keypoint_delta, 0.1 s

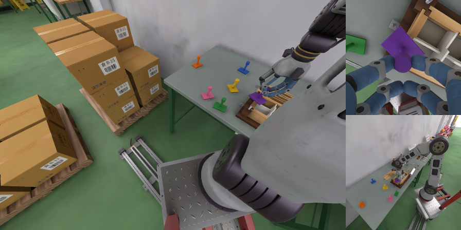R 403 351 356, -1 100 1, 97 1 -24, 17, tips 19 -16 146, 18 16 146, -18 6 143, -18 -7 143. Base. Camera 520, 0 83 56, 100 0 0

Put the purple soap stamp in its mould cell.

R529500472512500489486499507t500508497i500488496m500497498r500503498 B500500500
